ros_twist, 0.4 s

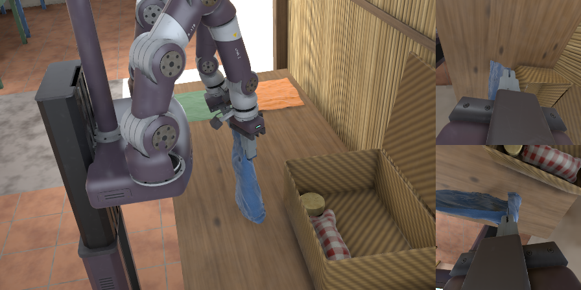R 309 -34 302, 5 4 -100, 47 -88 -1, 3. L 294 186 275, 27 0 -96, 96 2 27, 2. Base. Camera 120 -1064 1011, 8 83 -54, 99 -15 -8

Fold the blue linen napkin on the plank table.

right_twist: {linear: {x: 0.039, y: 0.001, z: -0.006}, angular: {x: -0.02, y: 0.06, z: -0.38}}
right_gripper: {position: 0.005}
left_twist: {linear: {x: 0.049, y: 0.006, z: 0.028}, angular: {x: 0.01, y: 0.23, z: 0.02}}
left_gripper: {position: 0.000}
cmd_vel: {linear: {x: 0.000, y: 0.000}, angular: {z: 0.000}}
